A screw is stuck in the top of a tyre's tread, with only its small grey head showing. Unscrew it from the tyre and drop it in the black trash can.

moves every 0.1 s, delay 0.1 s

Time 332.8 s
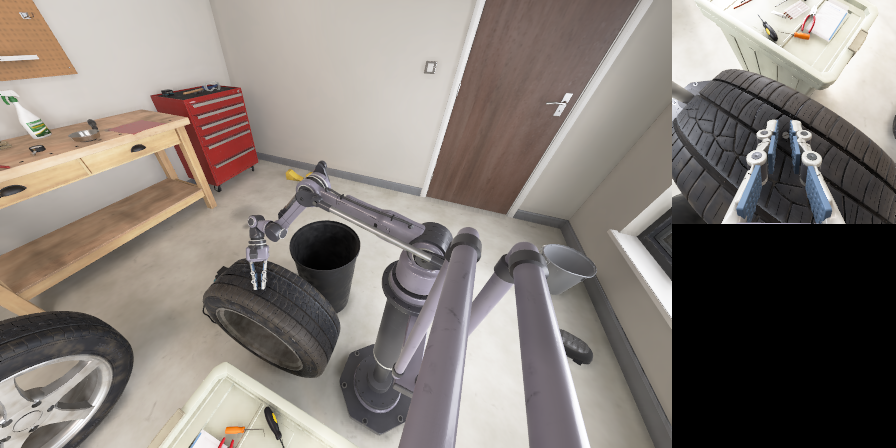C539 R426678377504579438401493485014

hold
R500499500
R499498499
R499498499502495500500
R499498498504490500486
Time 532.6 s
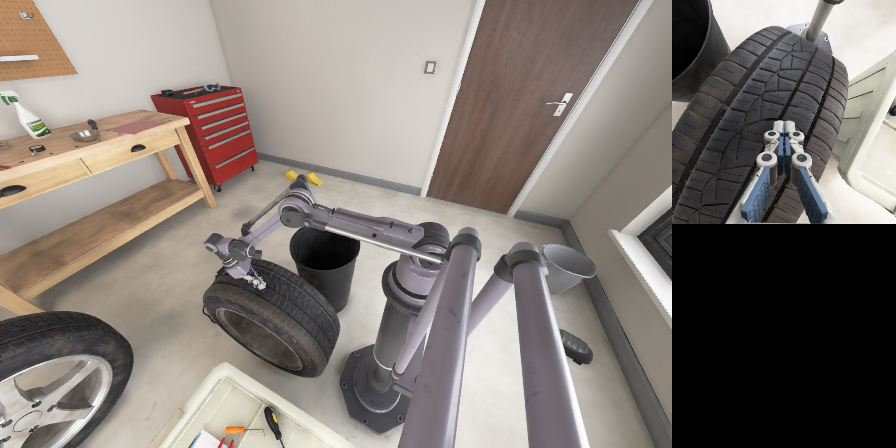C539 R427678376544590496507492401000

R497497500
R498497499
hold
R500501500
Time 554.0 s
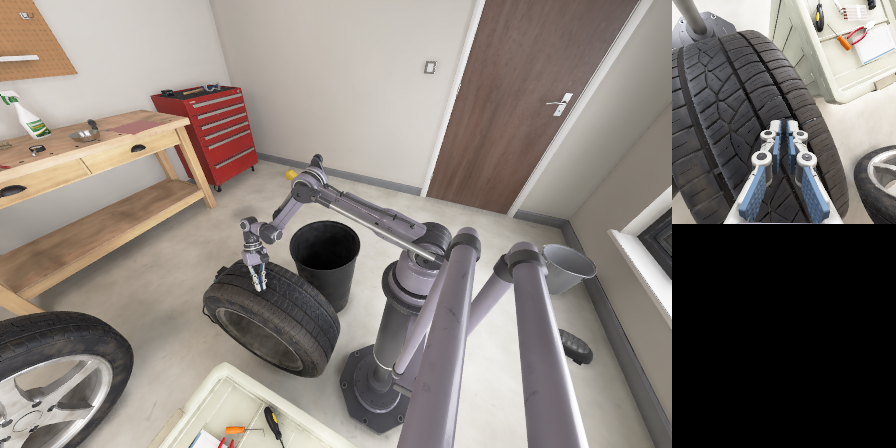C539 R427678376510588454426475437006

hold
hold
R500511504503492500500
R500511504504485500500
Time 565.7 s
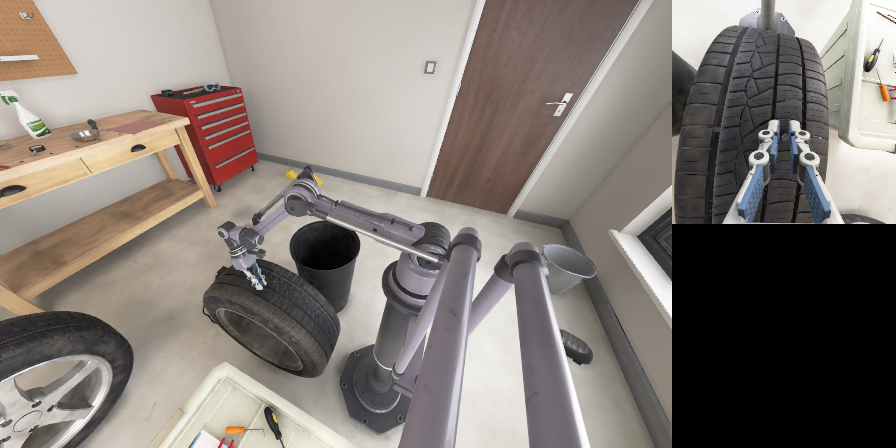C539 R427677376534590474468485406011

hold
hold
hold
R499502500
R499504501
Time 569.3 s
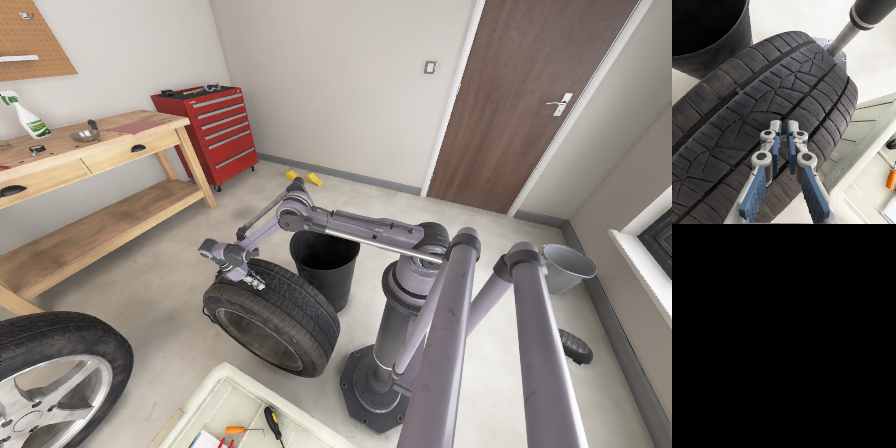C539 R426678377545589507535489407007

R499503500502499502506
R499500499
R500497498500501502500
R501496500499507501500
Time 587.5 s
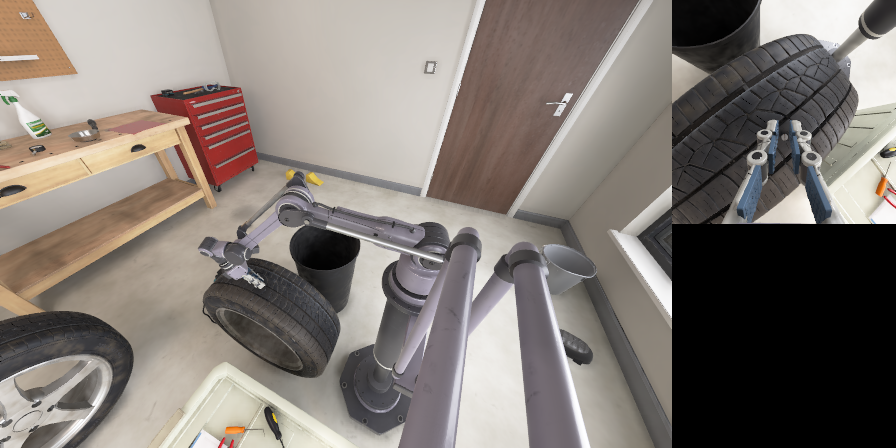C539 R426676377542590505538488408014

R502501499497535501500
R502500499496535501500
R502500499496536502500
R502500499497536502500
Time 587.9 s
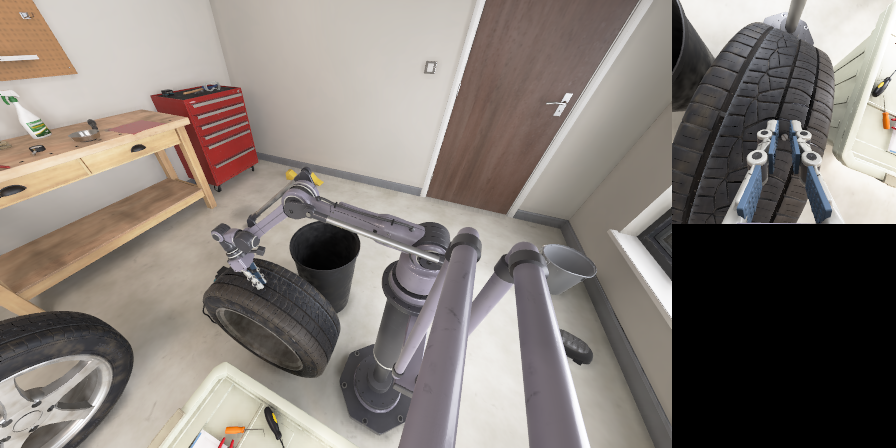C539 R427676377536591479486483403014

R501500498497536501500
R501501498496536501500
R501500498496536502500
R500500498497536502500
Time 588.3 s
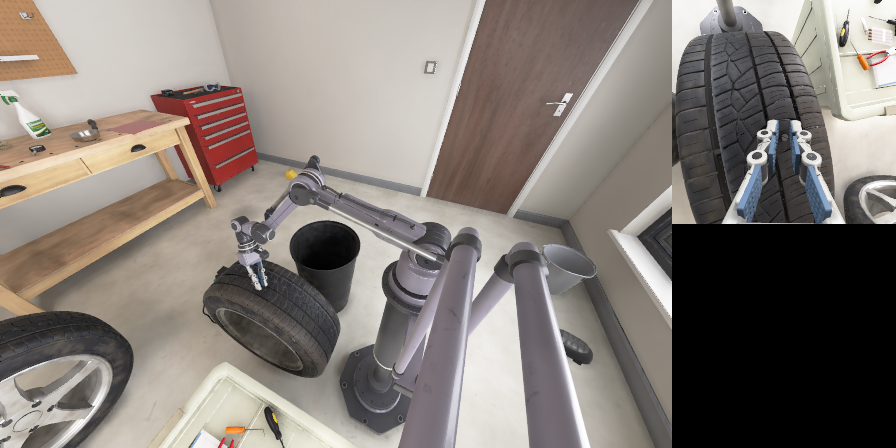C539 R427676376517590459437478425014

R500500498497535501500
R500500498496535501500
R500500498496535502500
R500499499497533502500
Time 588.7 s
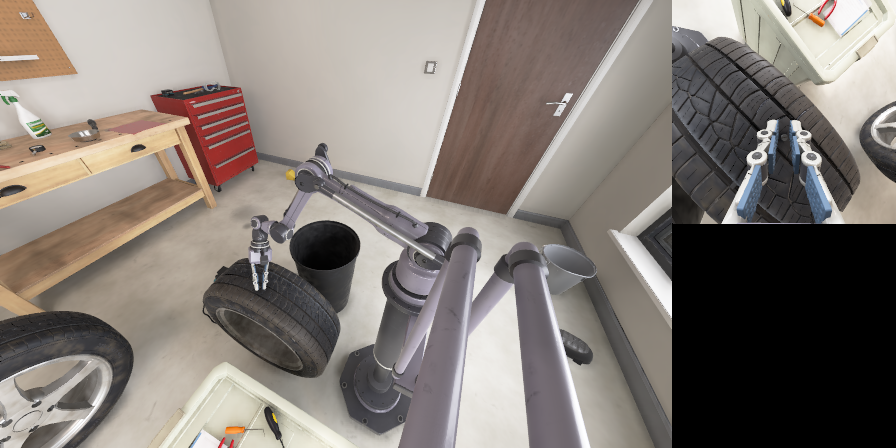C539 R427676375490587452408473470014

R500500499497528501497
R500501499498520501500
R499502499499513500500
R499502500499507500500
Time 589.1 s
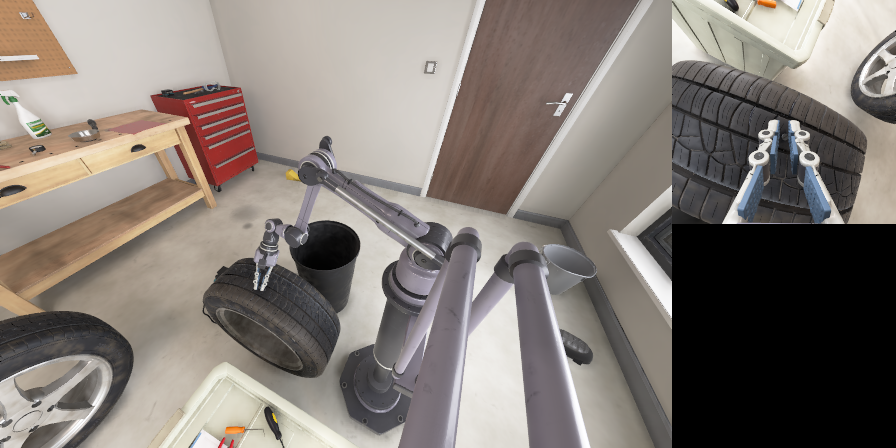C539 R427676375471585457404471507011

R500502500
hold
R500501500
hold
hold
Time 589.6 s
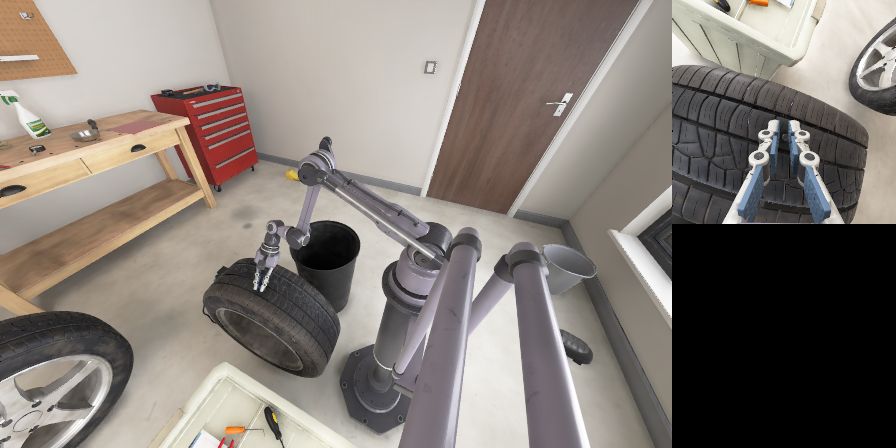C539 R427677374470585457405471511011

R500502500
R500504500
R501505500
R501506501
R501506501
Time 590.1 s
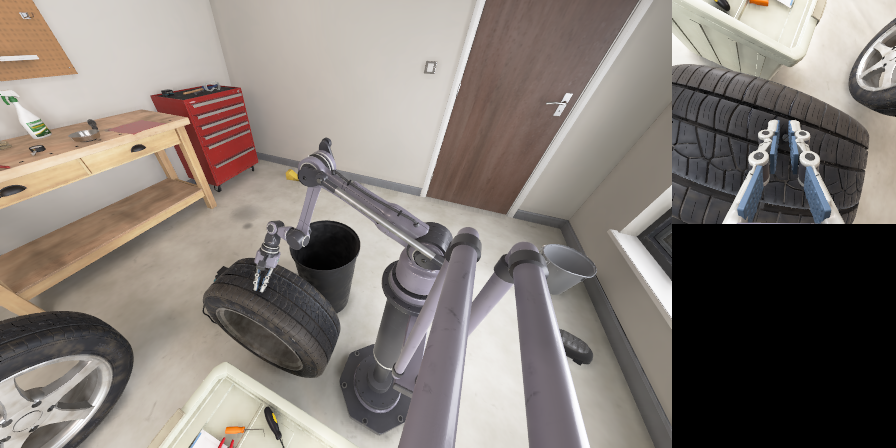C539 R427678374469585457405471511011

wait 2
R501503501
R500501500
R500499500
R501497500
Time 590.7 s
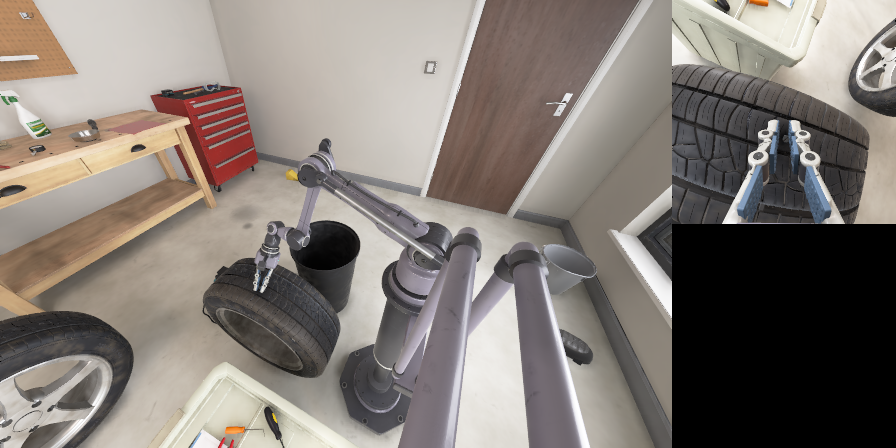C539 R427678374469585457405471511012

R501496501
R500496501
R500499501
R500501500
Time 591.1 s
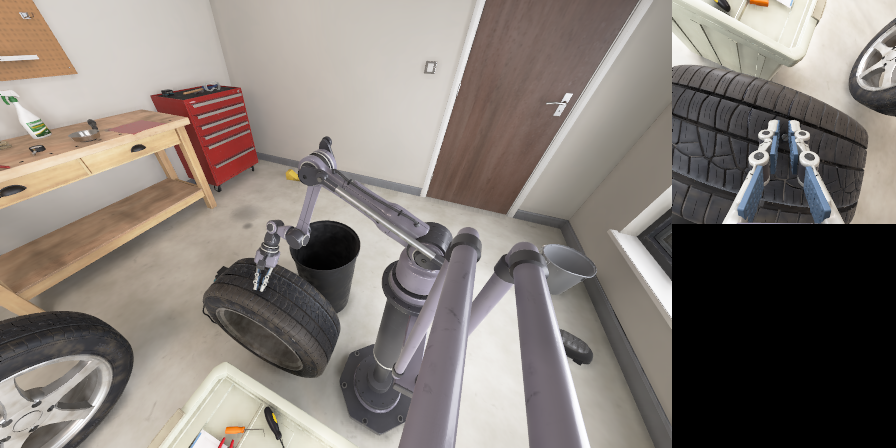C539 R427676375470585457405471511011

hold
R500501500
hold
hold
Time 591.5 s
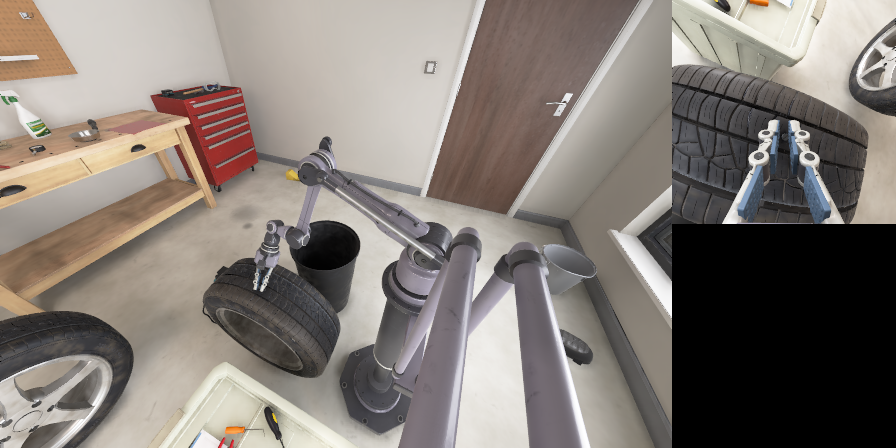C539 R427677375470585457405471511011

R500502500
R500504500
R501505501
R501506501
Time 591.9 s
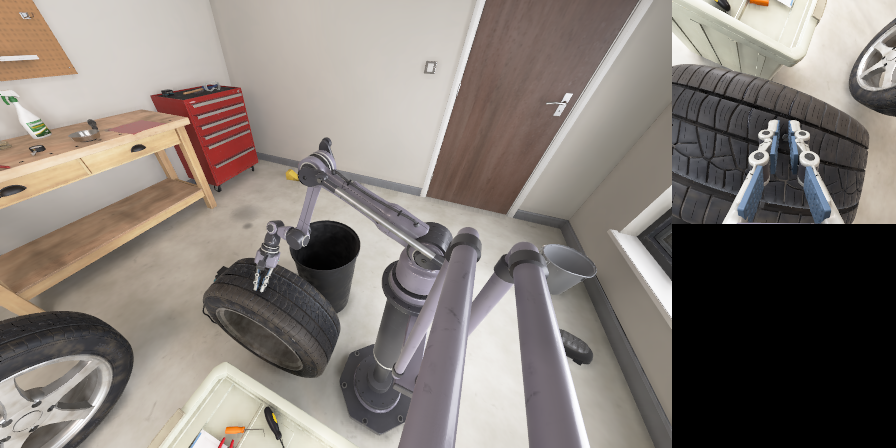C539 R427677374470585457405471511011

R501506501
hold
hold
hold
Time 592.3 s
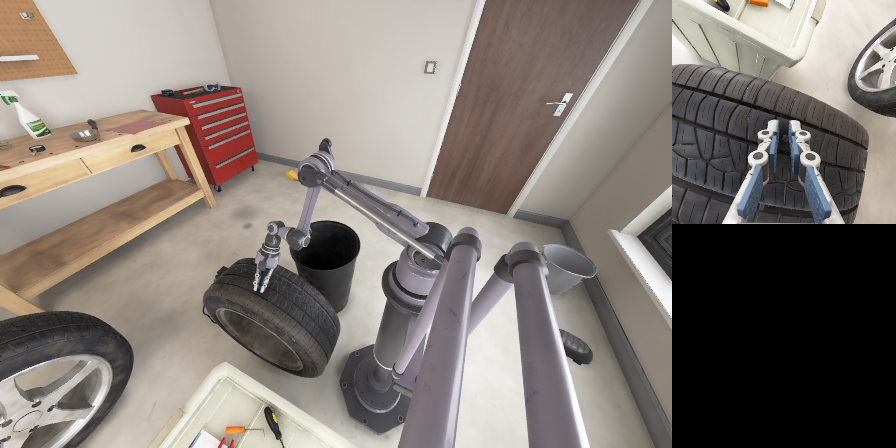C539 R427678374469584456405470511012

R501503501
R500501501
R500499500
R501497500
R501496500
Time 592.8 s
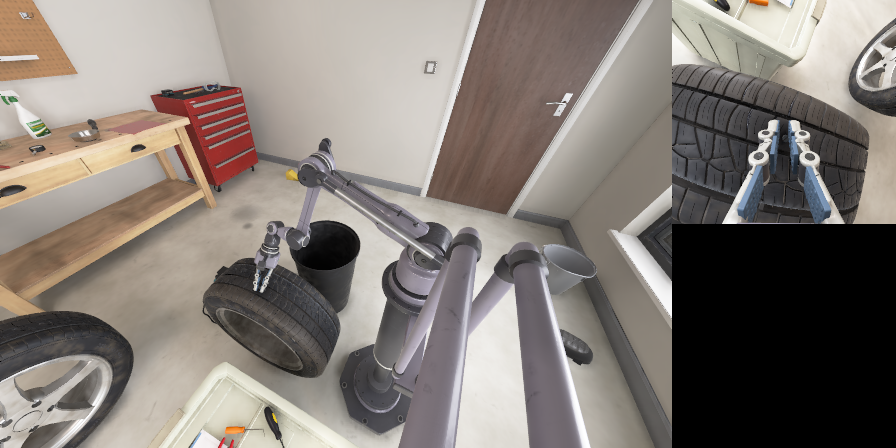C539 R427678374469585457405471511011

R500496501
R500499501
R500501501
R500502500
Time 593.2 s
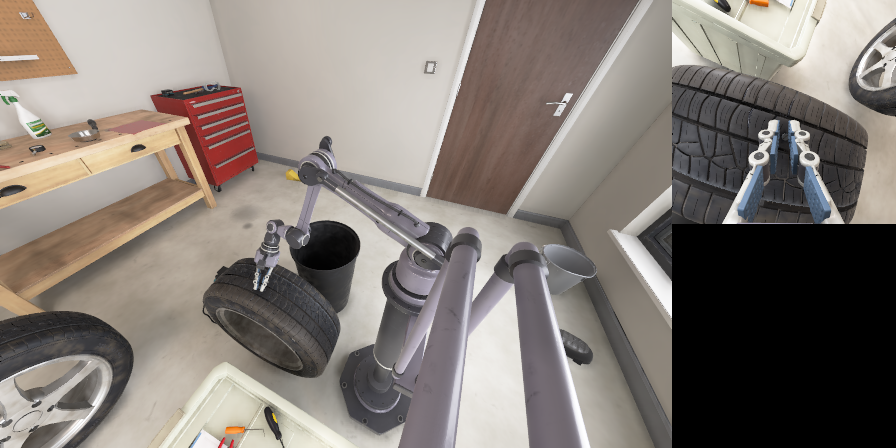C539 R427676375470585457405471511011

hold
hold
hold
R500502500
R500504500
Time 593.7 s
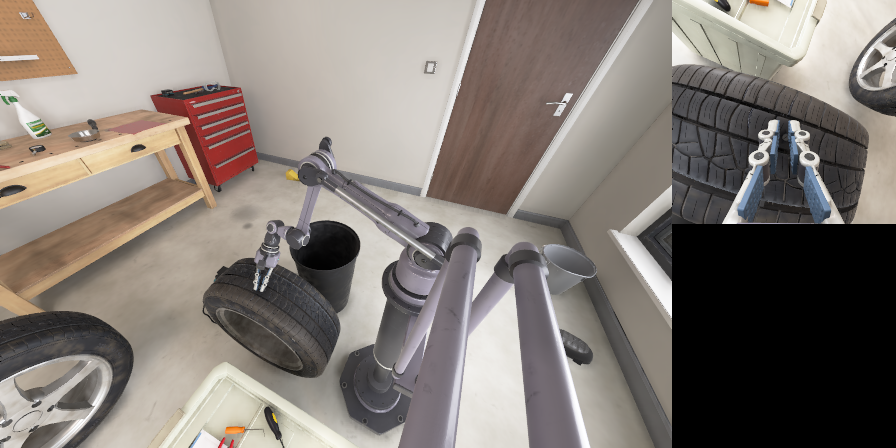C539 R427677375470585457405471511011

R501505501
R502506501
hold
hold
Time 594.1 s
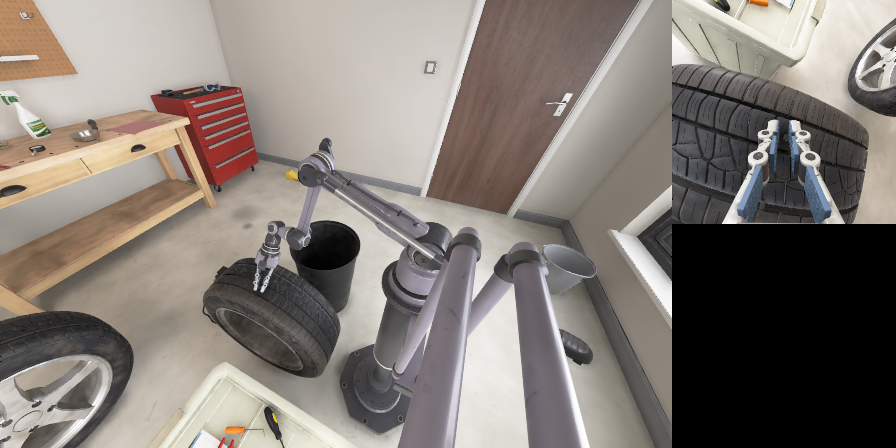C539 R427678374469585457405470511012

R501508502
R501510502501500498488
hold
hold
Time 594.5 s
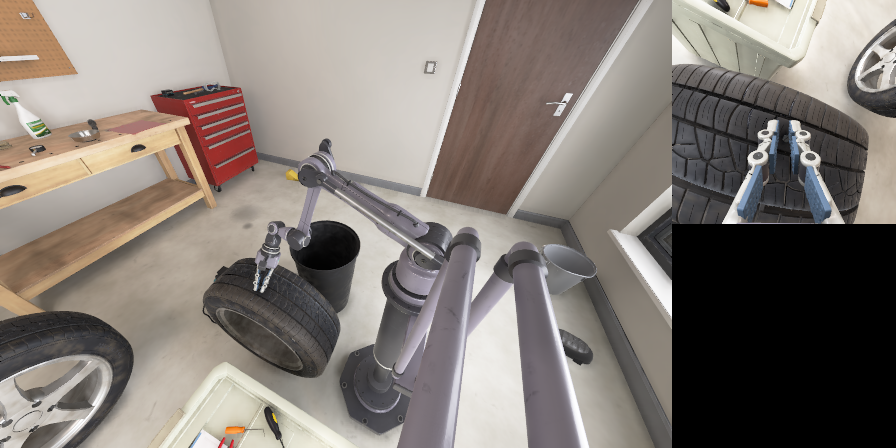C539 R427678374469584456405470511012

hold
hold
hold
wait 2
R503510501502492497500
